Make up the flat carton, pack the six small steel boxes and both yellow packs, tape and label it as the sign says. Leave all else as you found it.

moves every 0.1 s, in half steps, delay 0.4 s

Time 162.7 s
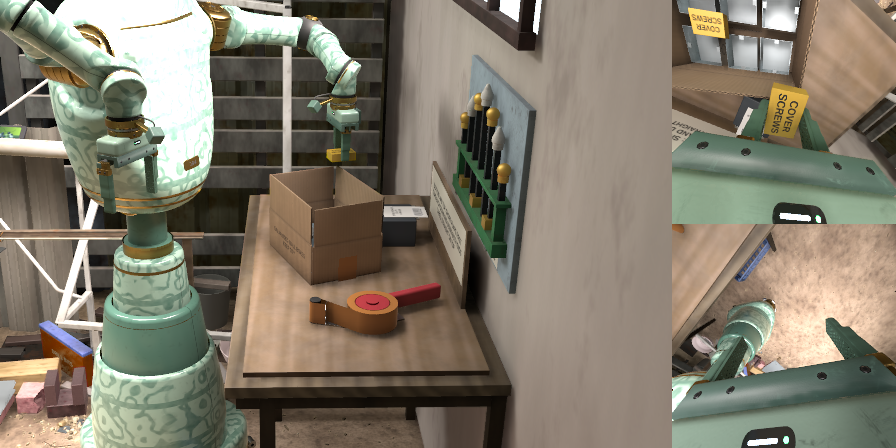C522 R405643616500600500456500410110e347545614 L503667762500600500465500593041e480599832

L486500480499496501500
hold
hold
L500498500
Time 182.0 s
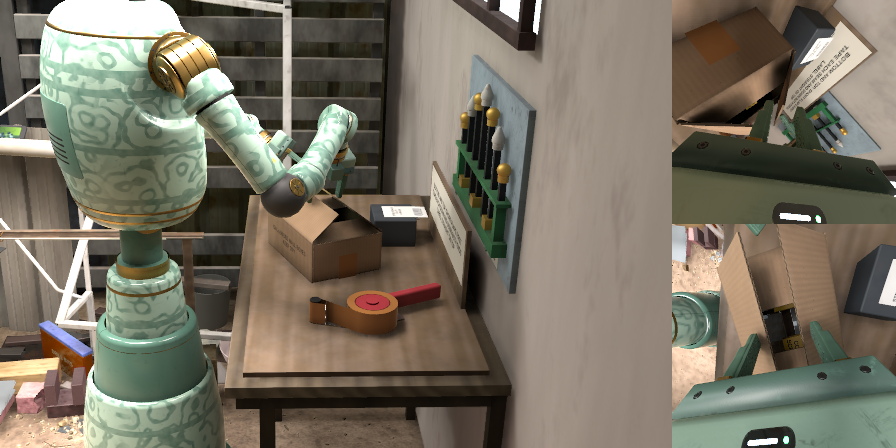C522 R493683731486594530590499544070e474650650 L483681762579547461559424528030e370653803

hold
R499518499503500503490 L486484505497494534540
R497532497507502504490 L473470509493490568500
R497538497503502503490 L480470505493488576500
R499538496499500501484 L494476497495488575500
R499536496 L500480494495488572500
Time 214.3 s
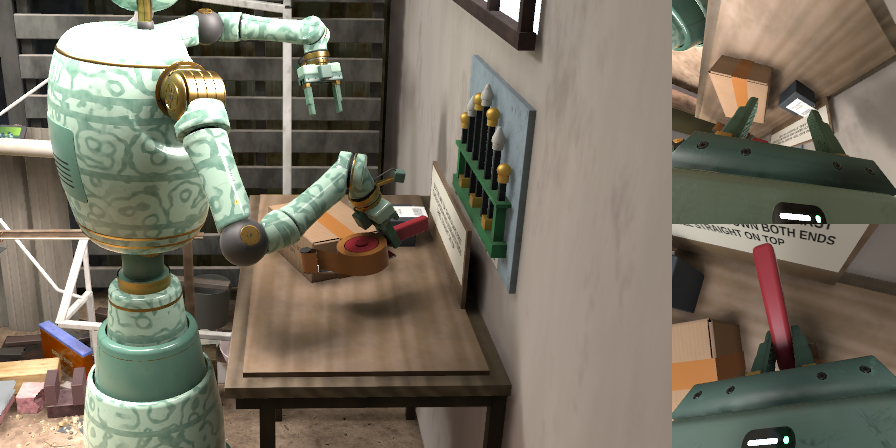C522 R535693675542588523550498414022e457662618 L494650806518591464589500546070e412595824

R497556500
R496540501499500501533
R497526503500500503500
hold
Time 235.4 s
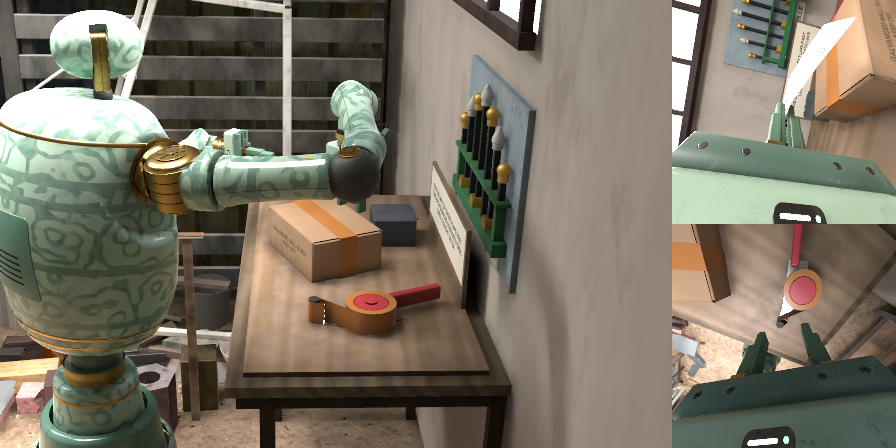C522 R507660658499600499566500425047e509615590 L462670765595501468499600501000e357685732

R475516577501510499500 L522500456501460499500
R484510555501506499500 L515500472500472500500
R491504528503504500500 L507502485500484500500
R496500510
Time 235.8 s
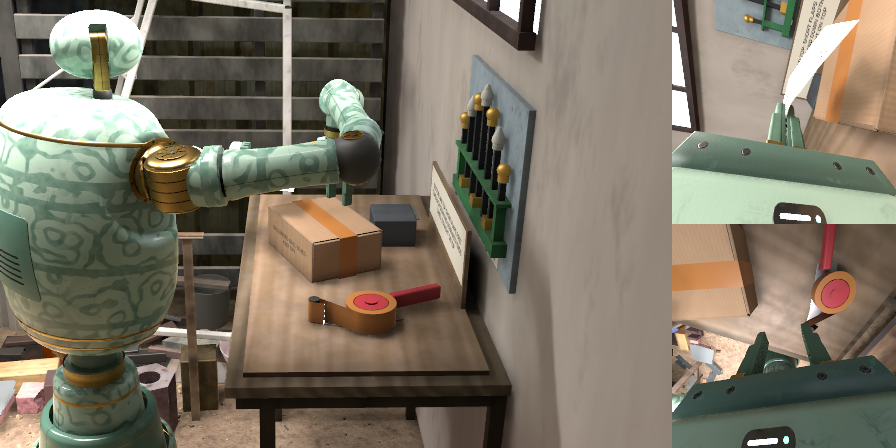C522 R501664679500600499558500418047e508615610 L469671751600501506499600500000e358697710

hold
R500498500500500500500
hold
hold
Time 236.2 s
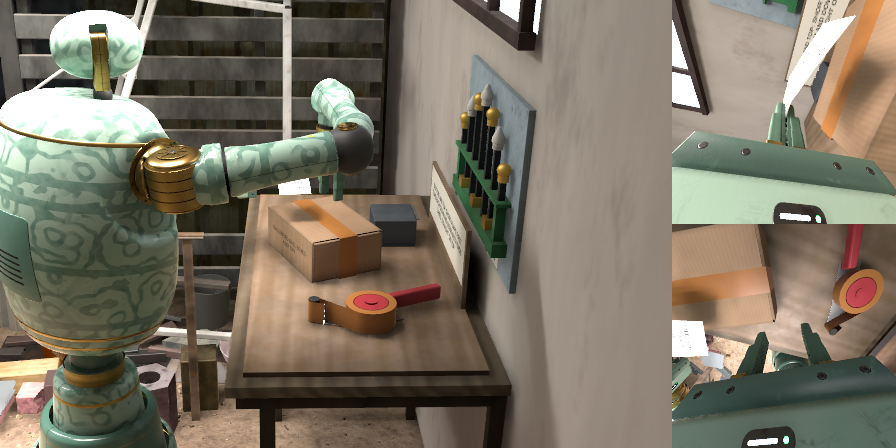C522 R499666689500600500554500416047e507615618 L472671746597500523500600499000e364700696

Le481498532
Le459494564
Le455488577
Le461482574
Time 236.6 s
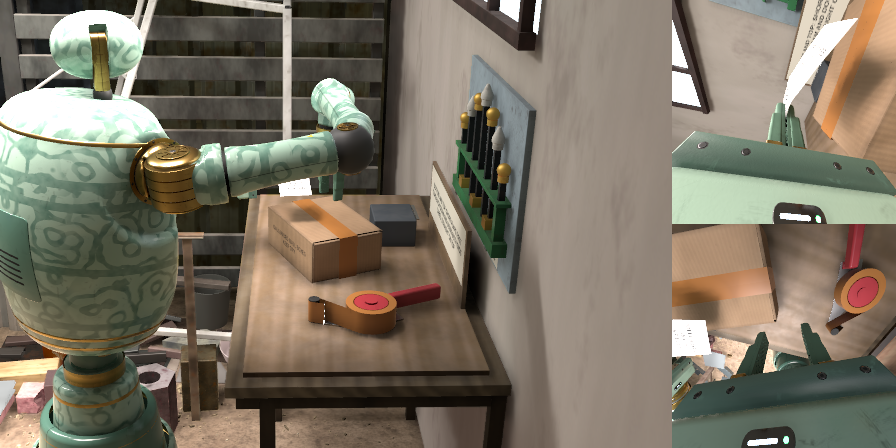C522 R499666689500600500554500416047e507615618 L472672746597500524500600500000e364700695

L499498499e465478570
Le472476566
Le476474562
Le479472556
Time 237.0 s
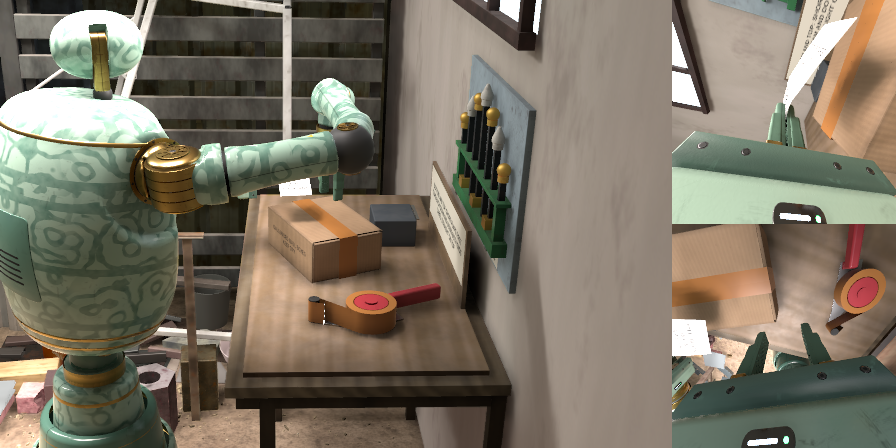C522 R499666690500600500554500416047e507615618 L472672746597500524500600500000e356698710

Le484468552
Le485466551
Le489470544
hold
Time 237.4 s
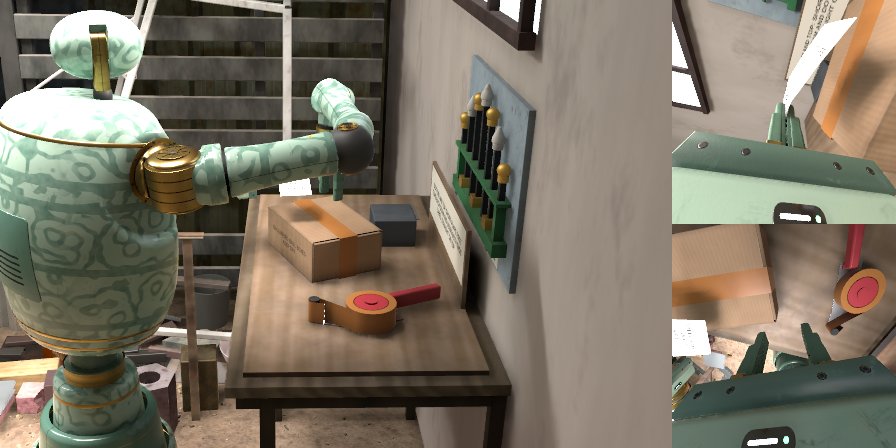C522 R499666689500600500554500416047e507615618 L472671746597500524500600500000e350692723

hold
hold
R493504518500502500500 L506506486501490501500
R485508542500506500500 L513514473500480500500
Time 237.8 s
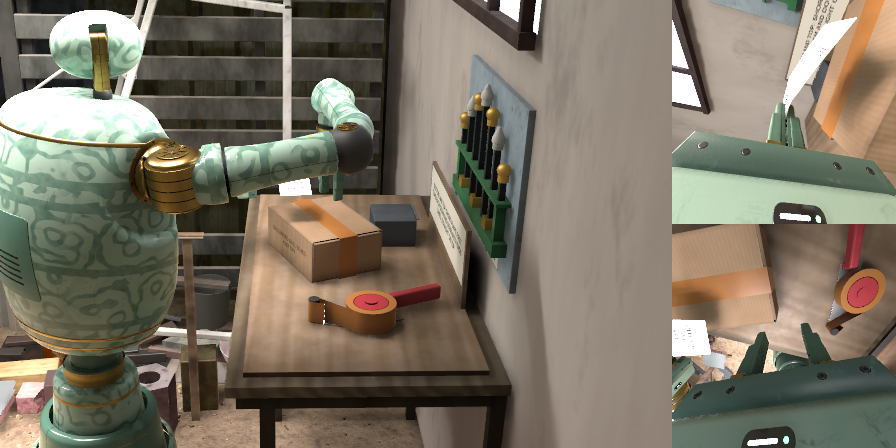C522 R499666689500600500554500416047e507615618 L472671746597500524500600500000e348687731

R481512563500510500500 L519520462500468500500
R479514573500510500500 L519524456500462500500
R479512562501508499500 L515520461499466501500e554536361
R484508544501506499500 L510514470500476500500e538516402
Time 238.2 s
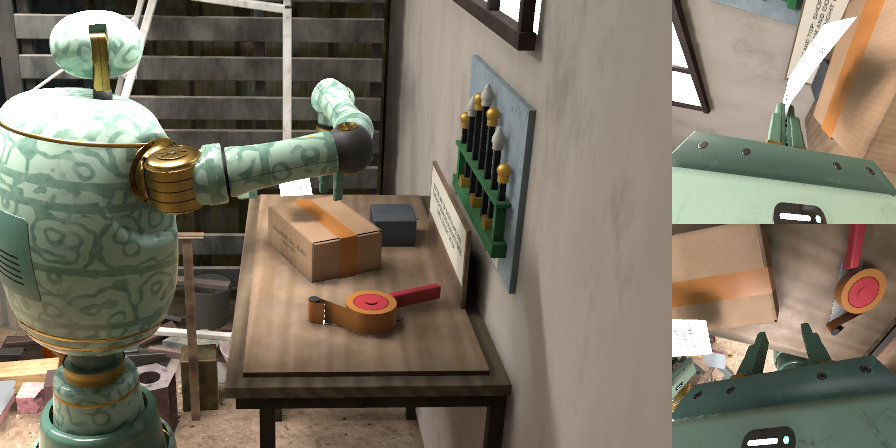C522 R498667692500600500553500415047e505615622 L473672744596500528500600500000e352692723

R491504522 L503508483499486499500e521506447
R498502507 L500502494
hold
hold
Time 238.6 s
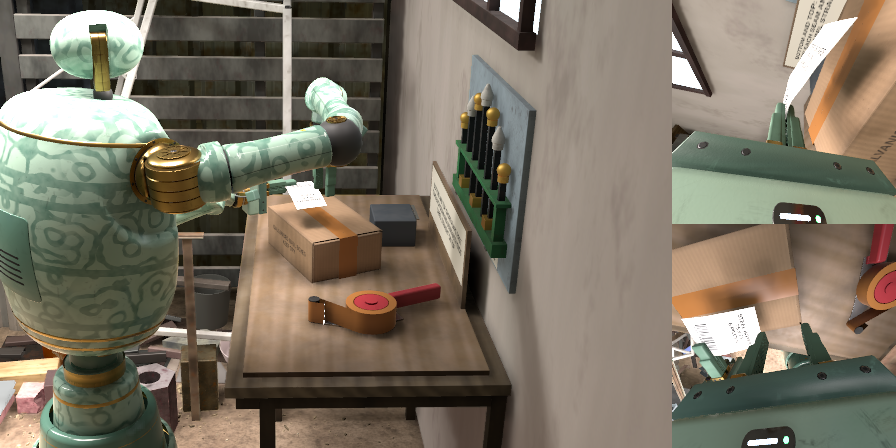C522 R494669705500600500548500412047e501616633 L476676737588500548499600500000e361700701

R499516501 L499518501
R497536503 L498538507
R497548506501502501500 L496546510500498500500
R499550504 L496546510
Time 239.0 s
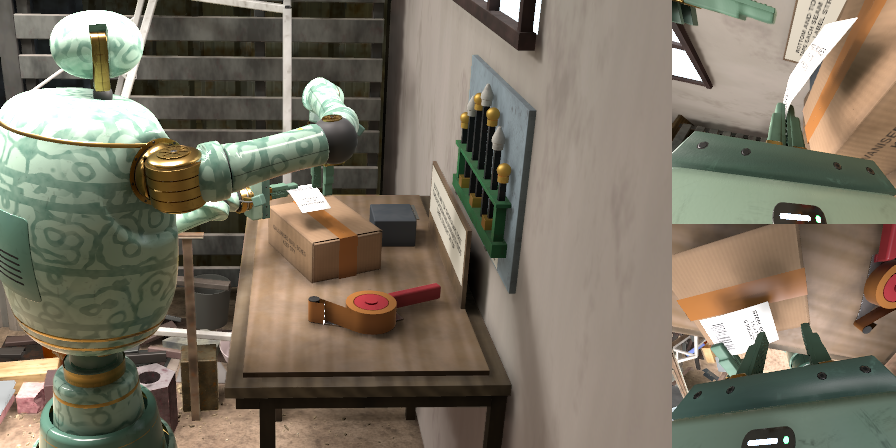C522 R493670708500600500546500411047e499616636 L477677735585500553500600500000e363700694

R499550504 L497538506
R497550506 L497528503e496502493
R497550506 L499514501e497500500
R497548506 L499504501e499500501
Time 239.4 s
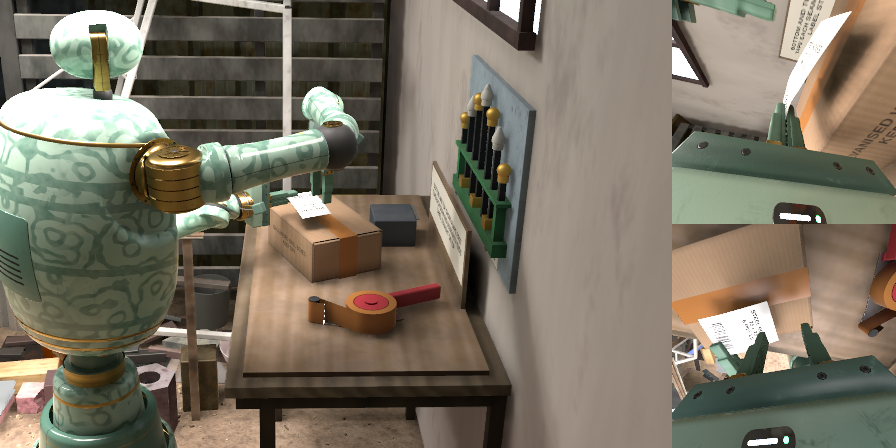C522 R493678709500600500546500411047e499622637 L477685736584500554500600500000e362701690

R500538503
R499528501
R500520500
R499518499
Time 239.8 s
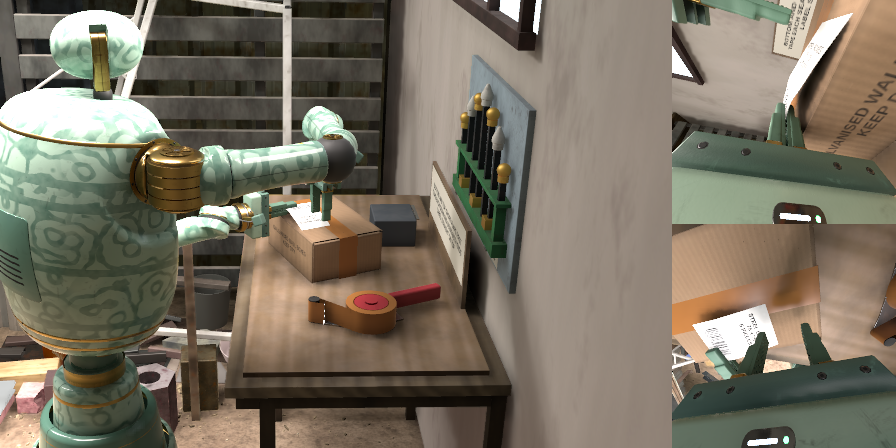C522 R493688710499600500546500411047e499627638 L476691737584500554500600499000e361701689

R499510499
L500498500500500500514
R500504497 L500496500
L499494499
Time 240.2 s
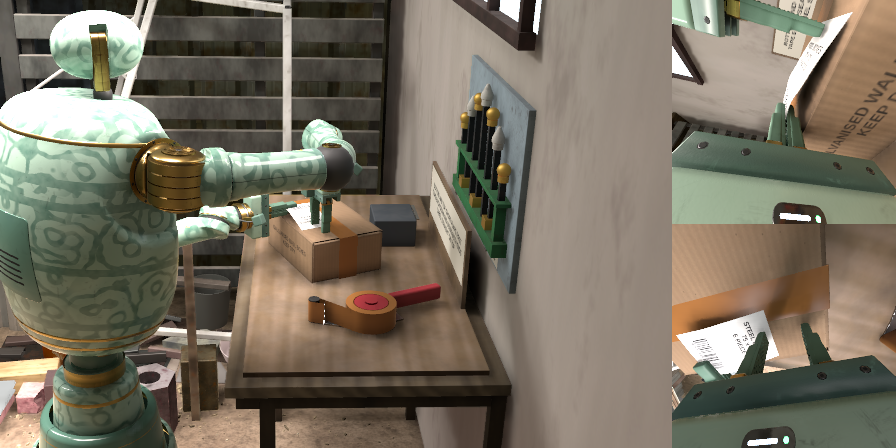C522 R493696710499600500546501411047e498632639 L476691737584500554500600499000e361701690

L499492499
L497490497
L485492490
L471496481
